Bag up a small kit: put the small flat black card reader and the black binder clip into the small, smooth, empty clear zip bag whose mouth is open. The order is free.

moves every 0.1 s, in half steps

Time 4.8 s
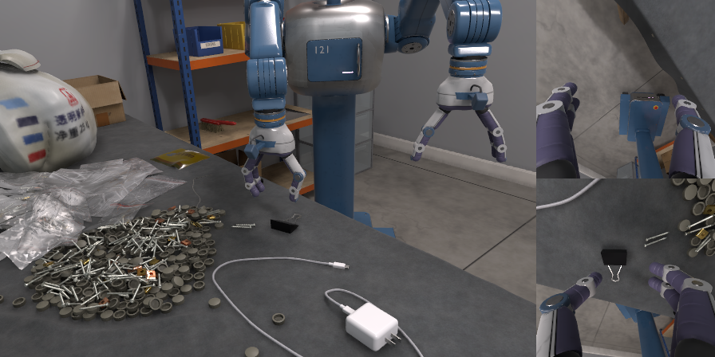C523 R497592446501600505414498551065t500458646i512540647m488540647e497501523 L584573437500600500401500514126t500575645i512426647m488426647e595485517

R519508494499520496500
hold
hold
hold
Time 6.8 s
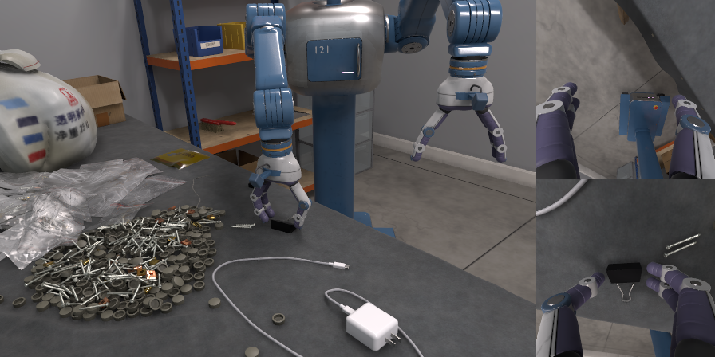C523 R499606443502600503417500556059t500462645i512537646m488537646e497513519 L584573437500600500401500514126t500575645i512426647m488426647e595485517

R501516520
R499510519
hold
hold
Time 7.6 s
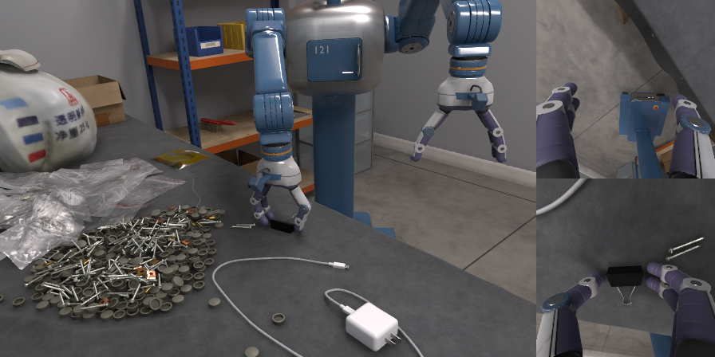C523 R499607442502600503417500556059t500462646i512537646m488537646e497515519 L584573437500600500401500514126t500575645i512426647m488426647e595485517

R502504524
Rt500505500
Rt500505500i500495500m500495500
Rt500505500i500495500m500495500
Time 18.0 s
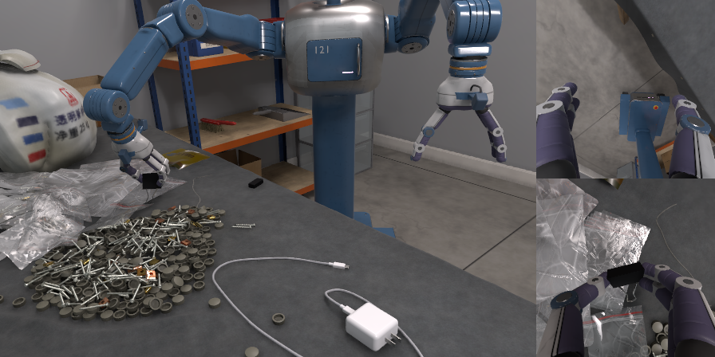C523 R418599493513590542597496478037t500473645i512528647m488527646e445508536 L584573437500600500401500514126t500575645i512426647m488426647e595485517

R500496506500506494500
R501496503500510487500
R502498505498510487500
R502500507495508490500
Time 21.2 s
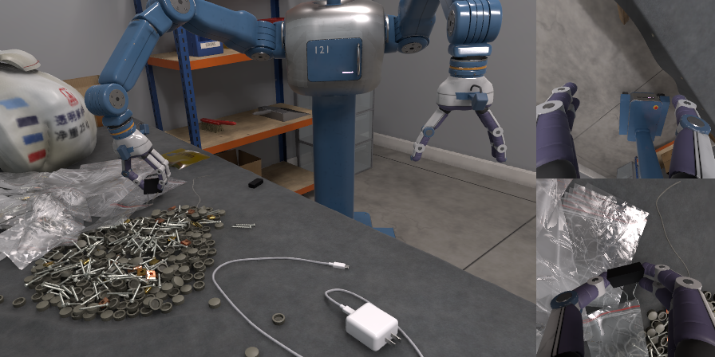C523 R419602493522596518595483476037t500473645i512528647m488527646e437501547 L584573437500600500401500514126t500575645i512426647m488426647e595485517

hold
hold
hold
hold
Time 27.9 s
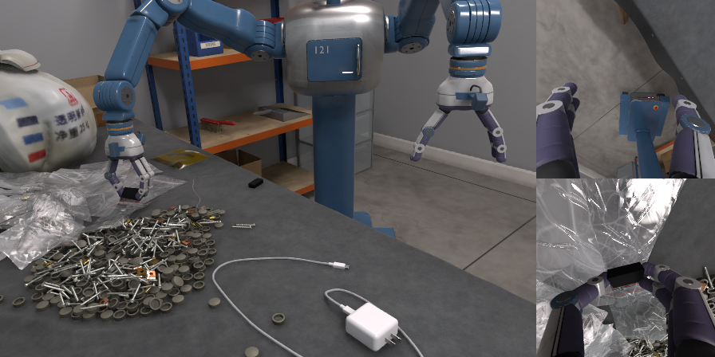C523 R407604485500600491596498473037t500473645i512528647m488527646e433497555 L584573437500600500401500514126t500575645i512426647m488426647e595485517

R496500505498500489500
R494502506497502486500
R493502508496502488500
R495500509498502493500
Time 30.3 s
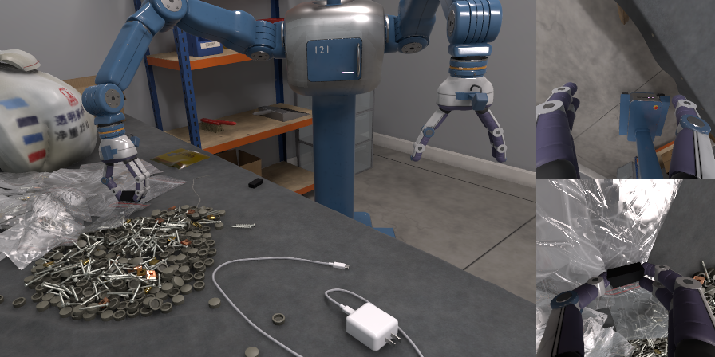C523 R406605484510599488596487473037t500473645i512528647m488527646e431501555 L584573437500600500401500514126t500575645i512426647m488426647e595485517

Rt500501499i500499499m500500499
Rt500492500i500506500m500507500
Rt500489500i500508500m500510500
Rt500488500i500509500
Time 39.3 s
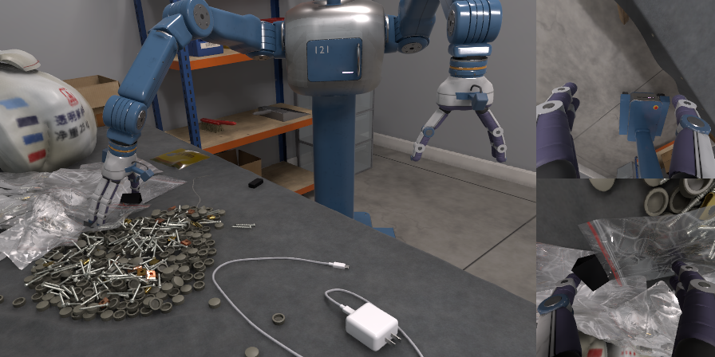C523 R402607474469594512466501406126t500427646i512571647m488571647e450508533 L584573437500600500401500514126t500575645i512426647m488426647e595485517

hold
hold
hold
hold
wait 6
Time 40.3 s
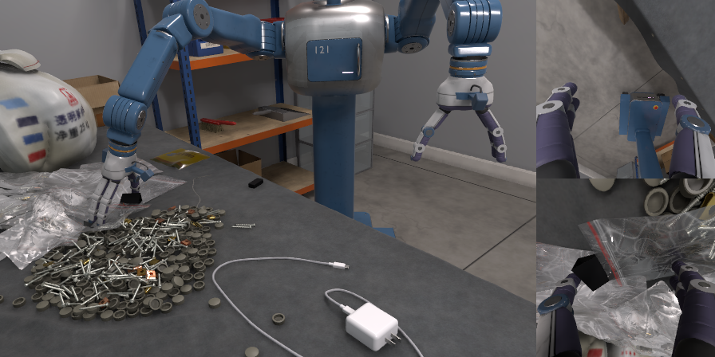C523 R402607474469594512466501406126t500427646i512571647m488571647e450508533 L584573437500600500401500514126t500575645i512426647m488426647e595485517

hold
hold
hold
hold
hold
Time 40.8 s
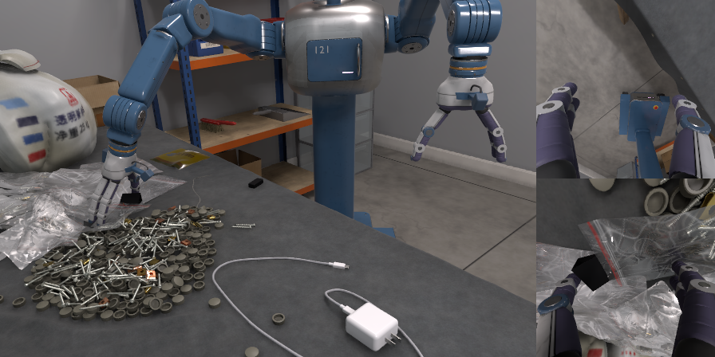C523 R402607474469594512466501406126t500427646i512571647m488571647e450508533 L584573437500600500401500514126t500575645i512426647m488426647e595485517

hold
hold
hold
hold
hold
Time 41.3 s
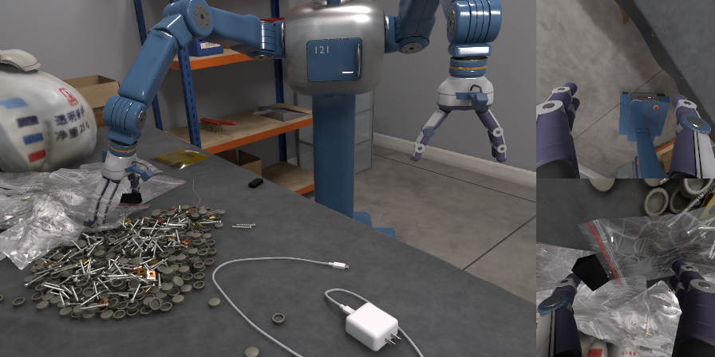C523 R402607474469594512466501406126t500427646i512571647m488571647e450508533 L584573437500600500401500514126t500575645i512426647m488426647e595485517

hold
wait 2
Rt500501499
Rt500509503
Rt500525507
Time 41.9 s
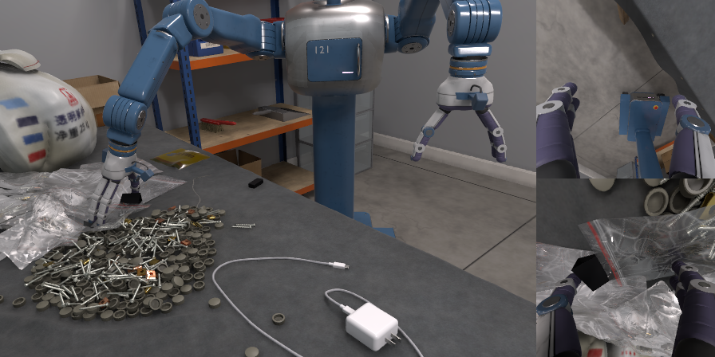C523 R402607474469594512466501406126t500428645i512571647m488571647e450508533 L584573437500600500401500514126t500575645i512426647m488426647e595485517

Rt500525506
Rt500523504
Rt500514501
Rt500512500
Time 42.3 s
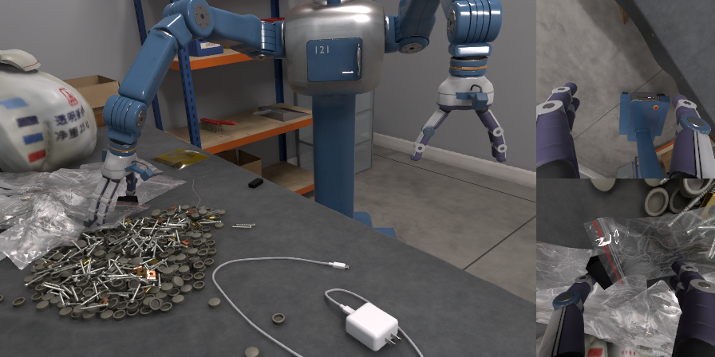C523 R402606474469594513466501406100t500454652i512571647m488571647e450508533 L584573437500600500401500514126t500575645i512426647m488426647e595485517

Rt500513500
Rt500514499
Rt500514499
Rt500511498
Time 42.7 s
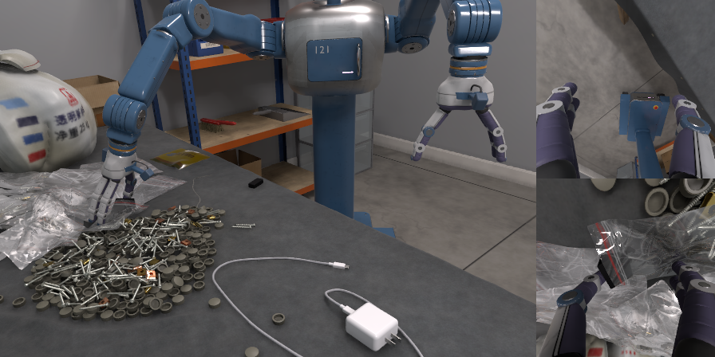C523 R402606474469594513466502406087t500467651i512571647m488571647e450508533 L584573437500600500401500514126t500575645i512426647m488426647e595485517

Rt500506498
Rt500500498
Rt500496498
Rt500494497
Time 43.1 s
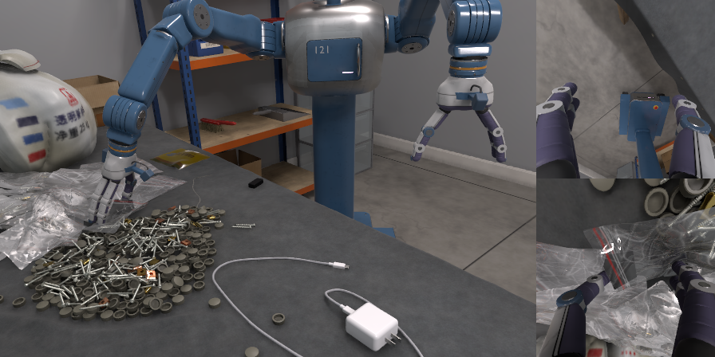C523 R402607474469594513466501406083t500471649i512571647m488571647e450508533 L584573437500600500401500514126t500575645i512426647m488426647e595485517

Rt500501497
Rt500508497
Rt500510498
hold
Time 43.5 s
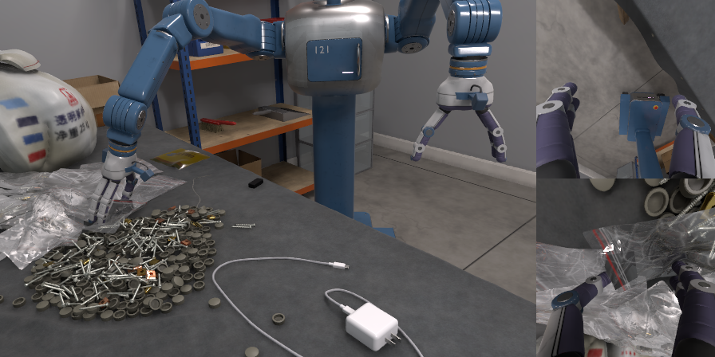C523 R402607474469594512466501406080t500475646i512571647m488571647e450508533 L584573437500600500401500514126t500575645i512426647m488426647e595485517

Rt500504499
hold
hold
hold
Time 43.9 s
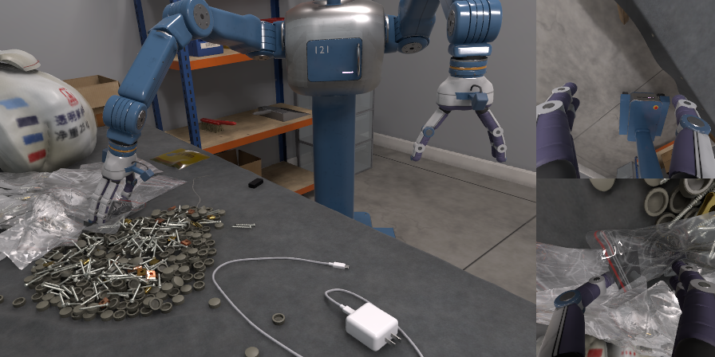C523 R402607474469594512466501406076t500478645i512571647m488571647e450508533 L584573437500600500401500514126t500575645i512426647m488426647e595485517

hold
hold
hold
hold
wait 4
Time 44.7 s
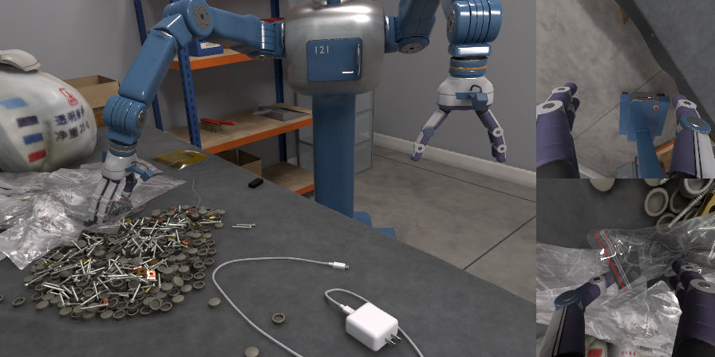C523 R402607474469594512466501406076t500478645i512571647m488571647e450508533 L584573437500600500401500514126t500575645i512426647m488426647e595485517

hold
hold
hold
hold
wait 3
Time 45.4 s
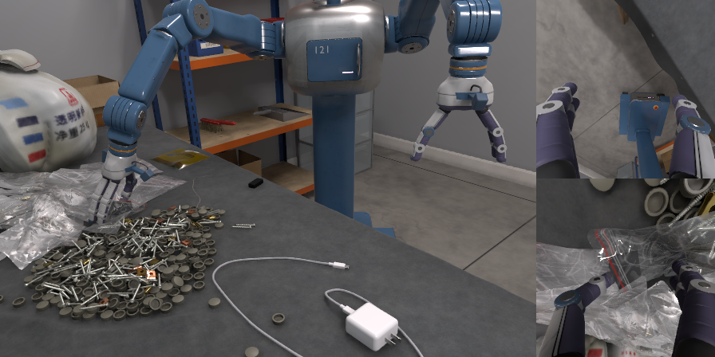C523 R402607474469594512466501406076t500478645i512571647m488571647e450508533 L584573437500600500401500514126t500575645i512426647m488426647e595485517

Rt500496501i500499500m500499500
R501492509t500488501i500488500m500488500
R500488511
R500484517t500491500i500489500m500489500
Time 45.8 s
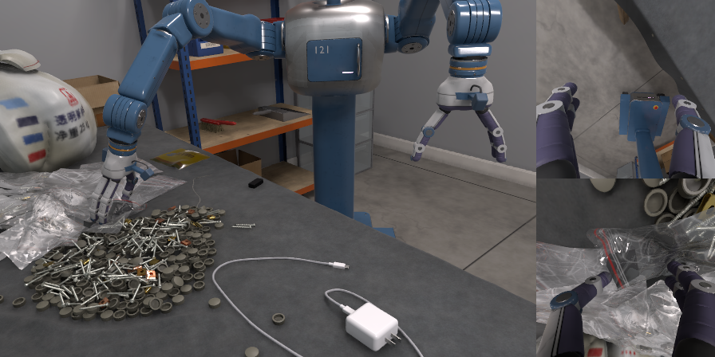C523 R402606474469594512466501406075t500470646i512562647m488562647e450507534 L584573437500600500401500514126t500575645i512426647m488426647e595485517

R501484526i500489500m500489500
R502486529t500492500i500489500m500489500
R502486529t500495500i500489500m500489500
R501474526t500501500i500489500m500489500
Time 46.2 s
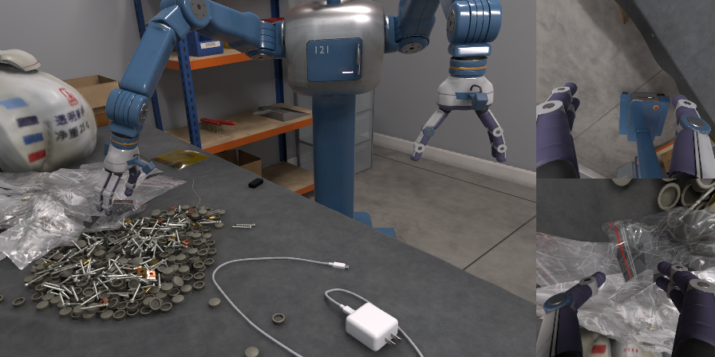C523 R403603478469594512466501406071t500462646i512550647m488550647e448502537 L584573437500600500401500514126t500575645i512426647m488426647e595485517

R500460523i500489500m500489500
R502454524i500489500m500488500
R506456524500498500500t500500499i500494500m500494500
R530468524501484492500t500509498i500496499m500496499
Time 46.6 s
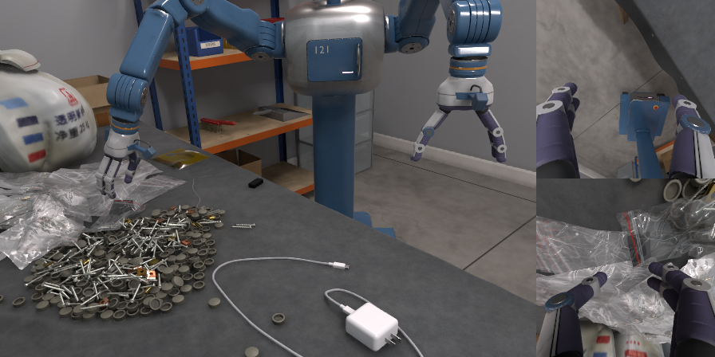C523 R403596481468594512467501406057t500465646i512539647m488539647e447495542 L584573437500600500401500514126t500575645i512426647m488426647e595485517

R554480526502466482500t500501500i500496500m500496500
R573486529504452476500t500504500
R585488531503442474500t500509498i500490499m500490499
R594490534501436473500t500497500i500497500m500498500
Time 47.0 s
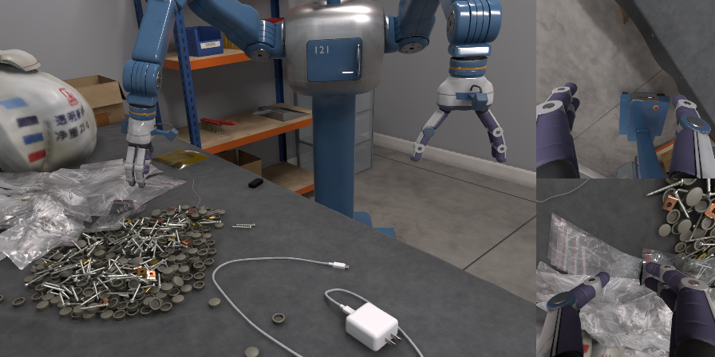C523 R419592485481598505501505400046t500471645i512534647m488533647e446485550 L584573437500600500401500514126t500575645i512426647m488426647e595485517

R600492536501436475500i500499500
R606494536502434477500
R612496537501434481500
R614500537497438484500
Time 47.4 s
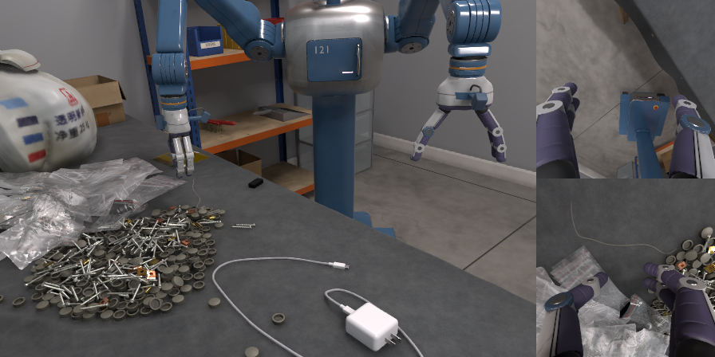C523 R442591491496600499549501413049t500466645i512532647m488532647e449477556 L584573437500600500401500514126t500575645i512426647m488426647e595485517

R614504537498442489500
R610506536496448492500
R607508534497452497500
R601510532497456501500
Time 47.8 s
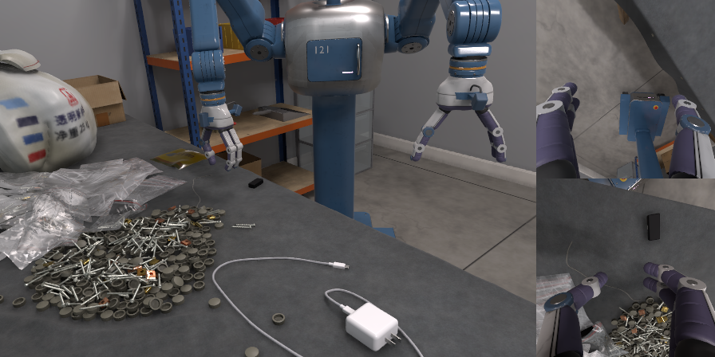C523 R466593498502600497579497439050t500466645i512533647m488533647e465469553 L584573437500600500401500514126t500575645i512426647m488426647e595485517

R594512528497462503500
R585512524496468505500
R573512522498476506500
R548508515499486502500
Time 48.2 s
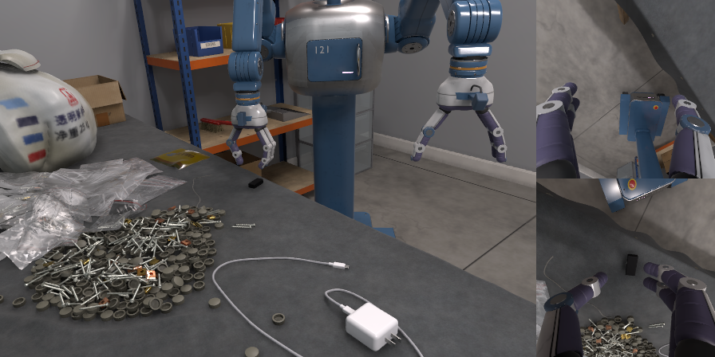C523 R484595503497600495591501460050t500466645i512533647m488533647e497466549 L584573437500600500401500514126t500575645i512426647m488426647e595485517

hold
hold
R503500503499500497500
hold
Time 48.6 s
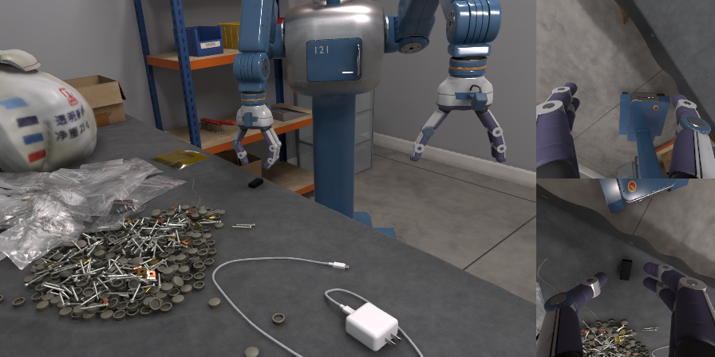C523 R485596504498600495592500461050t500466645i512533647m488533647e500466549 L584573437500600500401500514126t500575645i512426647m488426647e595485517

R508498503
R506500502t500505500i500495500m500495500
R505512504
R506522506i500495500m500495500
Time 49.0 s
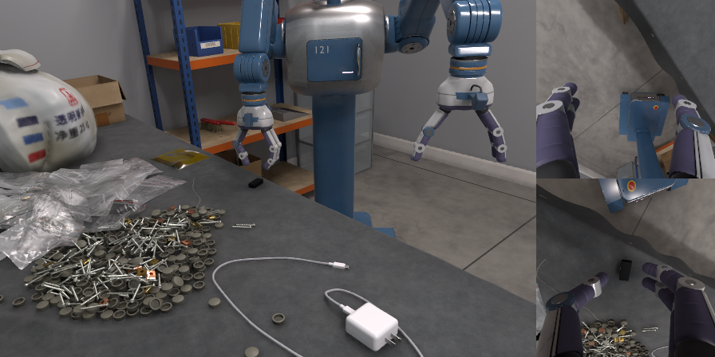C523 R486597504498600495592500461044t500469645i512530647m488530647e500467548 L584573437500600500401500514126t500575645i512426647m488426647e595485517

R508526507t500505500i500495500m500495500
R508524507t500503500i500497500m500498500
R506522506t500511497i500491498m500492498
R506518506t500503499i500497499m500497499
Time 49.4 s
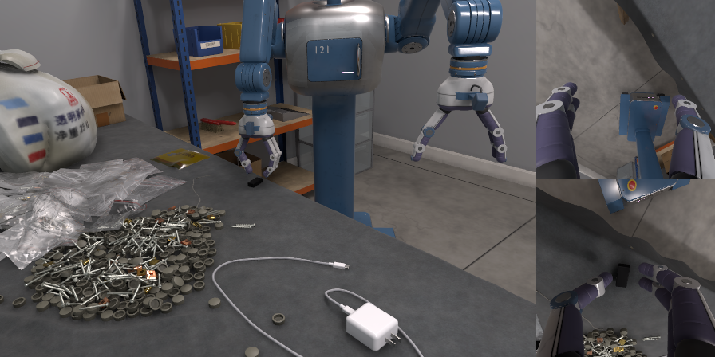C523 R486603504498600495592500461034t500474645i512525646m488525646e499470544 L584573437500600500401500514126t500575645i512426647m488426647e595485517

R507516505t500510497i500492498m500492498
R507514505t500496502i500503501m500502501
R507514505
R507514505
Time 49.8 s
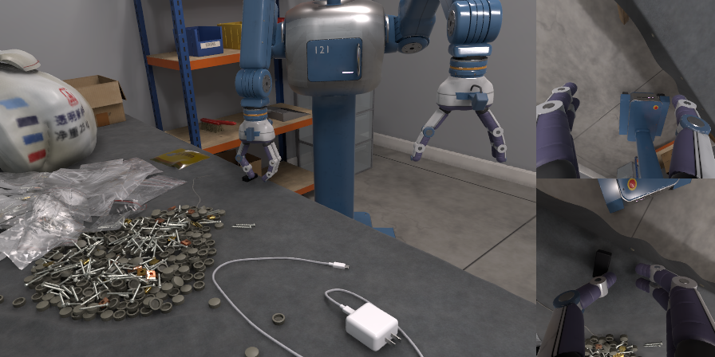C523 R486606504498600495592500461026t500478644i512521646m488522646e499473542 L584573437500600500401500514126t500575645i512426647m488426647e595485517

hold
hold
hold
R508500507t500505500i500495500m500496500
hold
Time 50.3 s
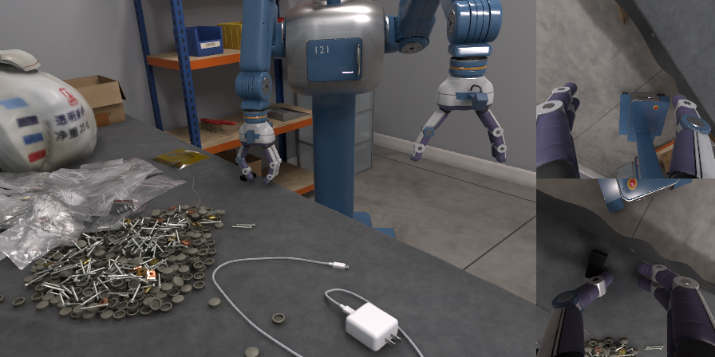C523 R486607504498600495592500461032t500475646i512524646m488524646e499473541 L584573437500600500401500514126t500575645i512426647m488426647e595485517

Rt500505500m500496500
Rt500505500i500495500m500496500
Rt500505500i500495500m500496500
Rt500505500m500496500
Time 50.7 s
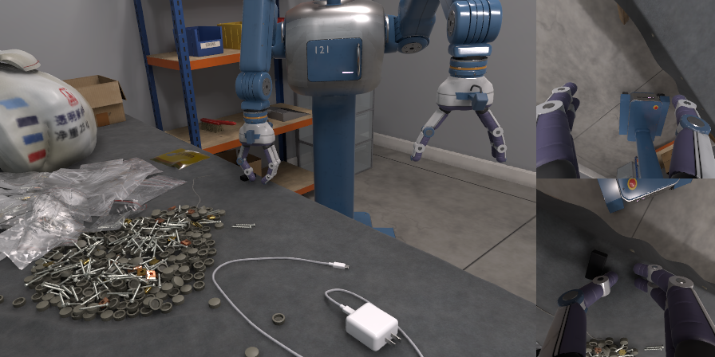C523 R486607504498600495592500461020t500481646i512518647m488519646e499473541 L584573437500600500401500514126t500575645i512426647m488426647e595485517

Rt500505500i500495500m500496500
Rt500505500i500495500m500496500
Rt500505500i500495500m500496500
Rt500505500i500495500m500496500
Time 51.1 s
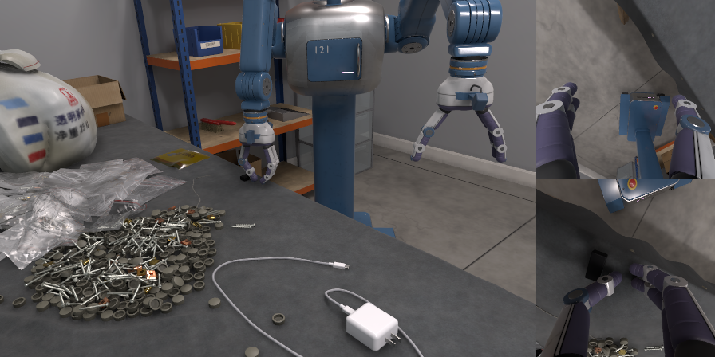C523 R486607504498600495592500461009t500487646i512513647m488514646e499473541 L584573437500600500401500514126t500575645i512426647m488426647e595485517

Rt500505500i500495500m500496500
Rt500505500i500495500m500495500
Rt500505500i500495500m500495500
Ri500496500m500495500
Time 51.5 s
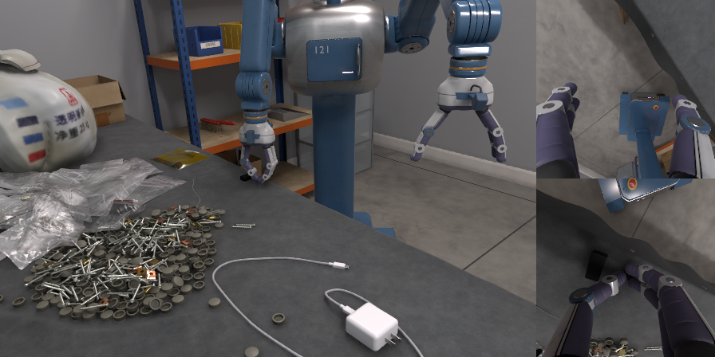C523 R486607504498600495592500461000t500492646i512508647m488510646e499473541 L584573437500600500401500514126t500575645i512426647m488426647e595485517

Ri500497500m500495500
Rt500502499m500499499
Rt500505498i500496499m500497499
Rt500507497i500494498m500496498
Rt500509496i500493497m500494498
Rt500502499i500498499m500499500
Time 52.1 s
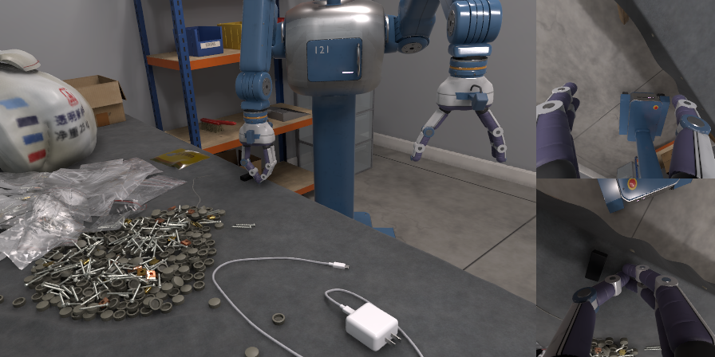C523 R486607504498600495592500461000t500496645i512504647m488506646e499473541 L584573437500600500401500514126t500575645i512426647m488426647e595485517

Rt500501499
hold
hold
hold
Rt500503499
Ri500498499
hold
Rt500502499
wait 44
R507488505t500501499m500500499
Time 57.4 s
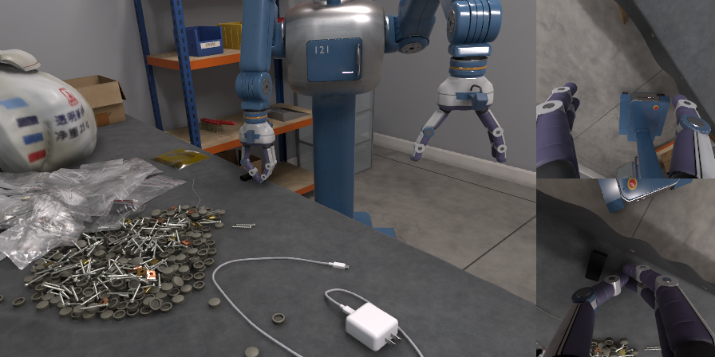C523 R486607504498600495592500461000t500496645i512504647m488506646e499473541 L584573437500600500401500514126t500575645i512426647m488426647e595485517

R507480505t500494500i500505500m500506500
R505478508t500484501i500515501m500514501
R504480512t500480501i500517500m500518501
R499484519501508498500t500483500i500517500m500515500
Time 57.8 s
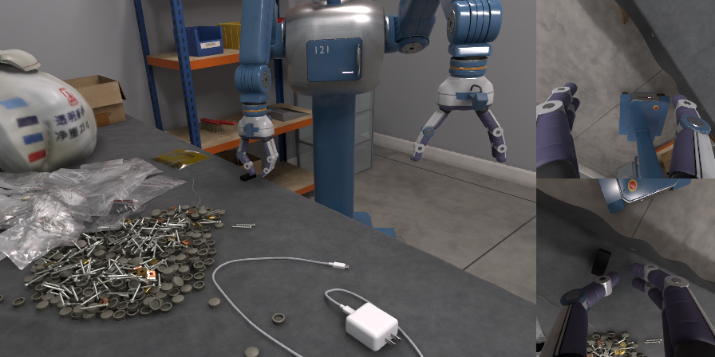C523 R486603505498600495592500461021t500480646i512517647m488519647e499470544 L584573437500600500401500514126t500575645i512426647m488426647e595485517

R496490524503518497500m500509500
R493496531505524498500
R490498533505524498500t500499500
R491500531503522499500
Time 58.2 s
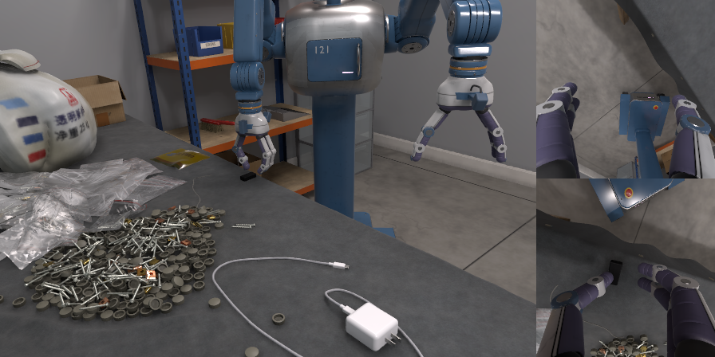C523 R483602511500600498584500446034t500474645i512525647m488525647e492468546 L584573437500600500401500514126t500575645i512426647m488426647e595485517

R492502529503522499500
R494506521503514499500
R498510512
R500512506
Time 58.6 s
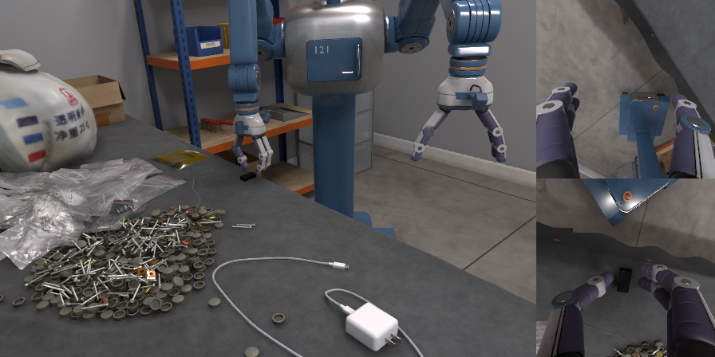C523 R482604515500600500580500440034t500474645i512525647m488525647e487468547 L584573437500600500401500514126t500575645i512426647m488426647e595485517

R502514505
R501516503
R501514503
R501508503
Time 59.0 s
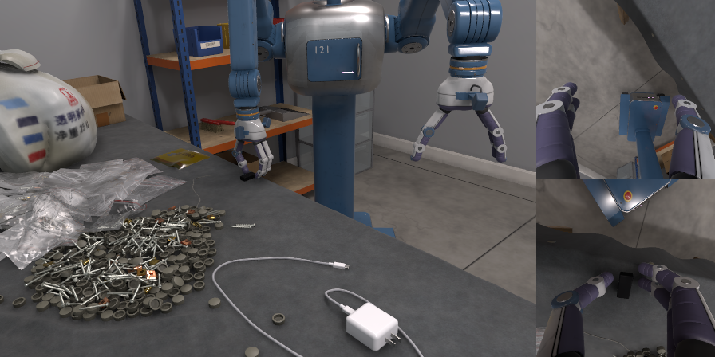C523 R482607515500600500580500439034t500474645i512525647m488525647e486471544 L584573437500600500401500514126t500575645i512426647m488426647e595485517

hold
hold
hold
Rt500505500i500495500m500495500
hold
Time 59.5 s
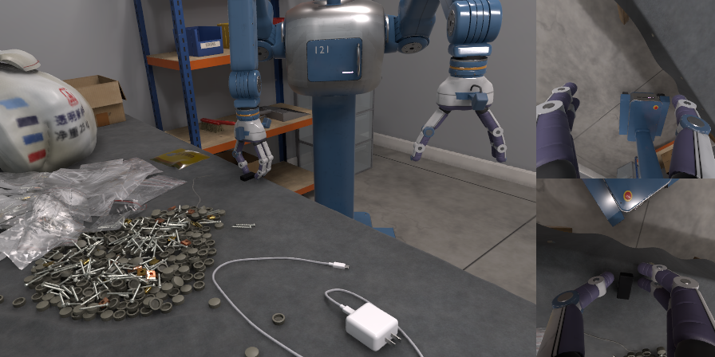C523 R482607515500600500580500439030t500476645i512523647m488523647e486471544 L584573437500600500401500514126t500575645i512426647m488426647e595485517

Ri500495500m500495500
Rt500505500i500495500m500495500
Rt500505500i500495500m500495500
Ri500495500m500495500
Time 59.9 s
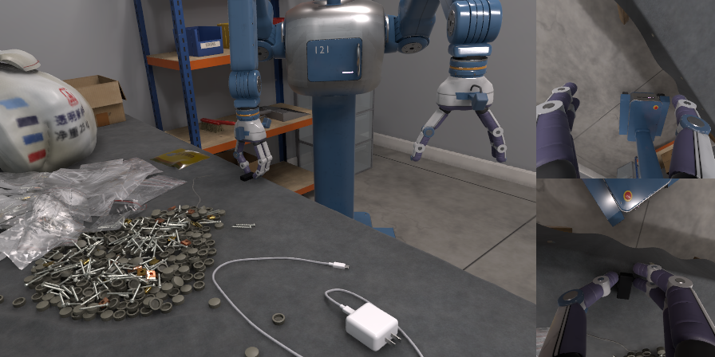C523 R482607515500600500580500439020t500481645i512518647m488518647e486471544 L584573437500600500401500514126t500575645i512426647m488426647e595485517

Rt500505500i500495500m500495500
Rt500505500i500495500m500495500
Rt500499500i500495500m500500499
Rt500499500i500495500m500500499
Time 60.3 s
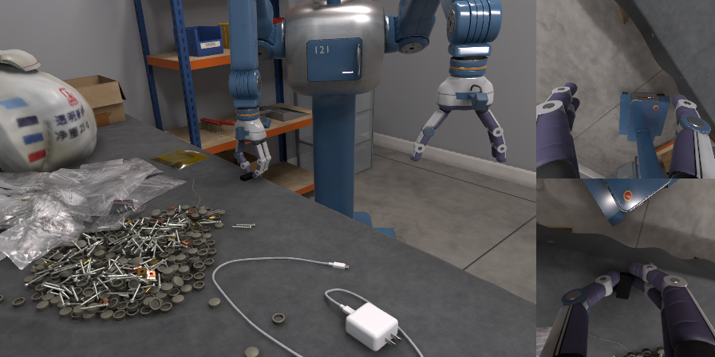C523 R482607515500600500580500440014t500483646i512512647m488516647e486471544 L584573437500600500401500514126t500575645i512426647m488426647e595485517

Ri500495500
Ri500495500
Ri500495500
Rt500503499i500499499m500499500
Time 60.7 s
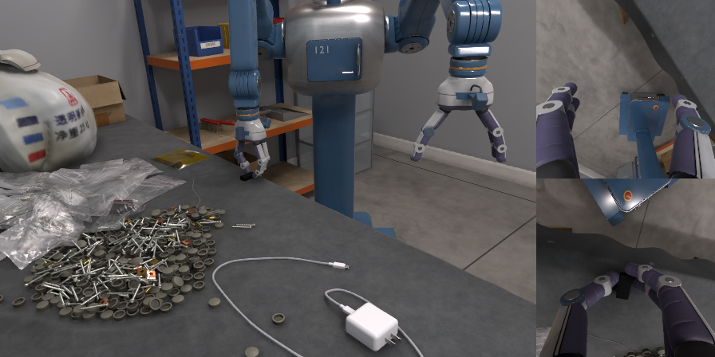C523 R482607515500600500580500439012t500482646i512507647m488517647e486471544 L584573437500600500401500514126t500575645i512426647m488426647e595485517

Rt500506498i500498498m500496499
Rt500509497i500496498m500494498
Rt500508497i500496498m500492497
hold
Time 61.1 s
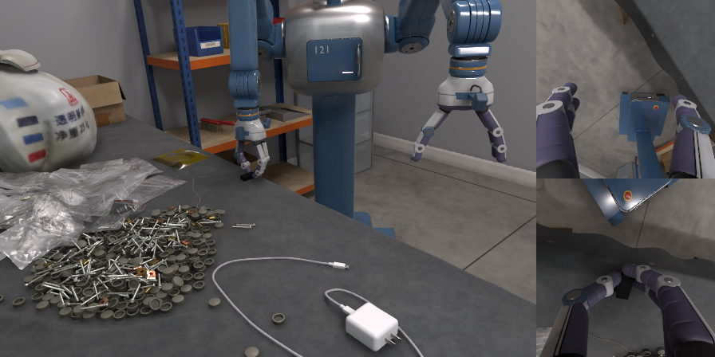C523 R482607515500600500580500439007t500486645i512503645m488517647e486471544 L584573437500600500401500514126t500575645i512426647m488426647e595485517

Ri500498499m500491497
hold
hold
R501482503
R501466503
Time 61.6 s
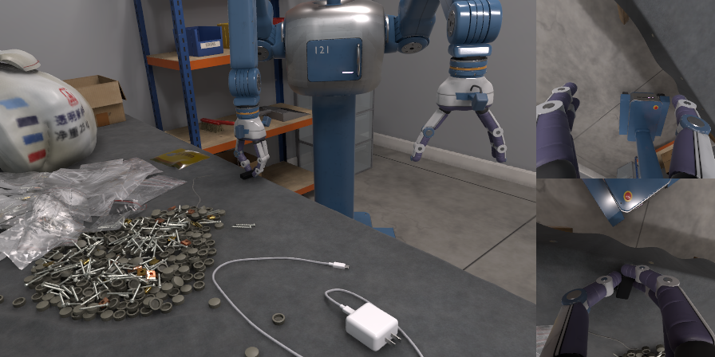C523 R482605515500600500580500440006t500486645i512502644m488517647e486470545 L584573437500600500401500514126t500575645i512426647m488426647e595485517

R494460500
R484460496500498500500
R460466492499486496500
R436472488499470491500
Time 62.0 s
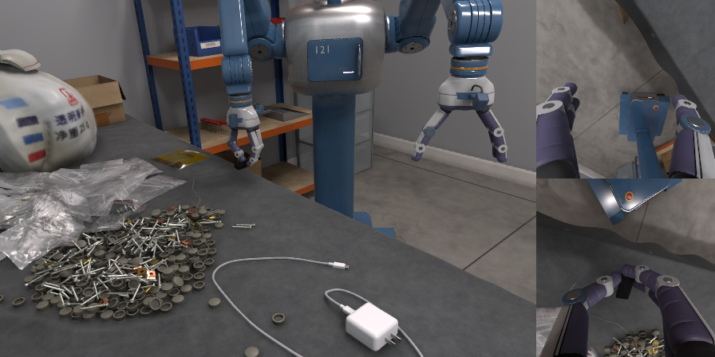C523 R477598513503600499584497446006t500486645i512502644m488517647e477466552 L584573437500600500401500514126t500575645i512426647m488426647e595485517

R411476482495460490500
R391480477495456492500
R379486475493452495500
R377490475494452500500
